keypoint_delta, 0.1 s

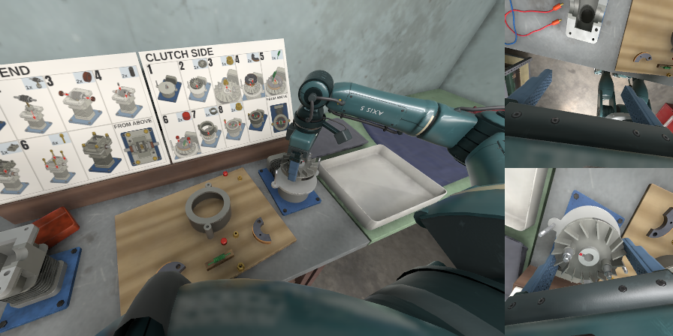R 130 375 397, 0 100 0, -48 0 -88, 99. L -406 182 46, 0 100 0, 93 0 37, 110. Base. Camera 1309, 0 70 71, 100 0 0

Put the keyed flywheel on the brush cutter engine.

R500502501495500491505500509 L500500500
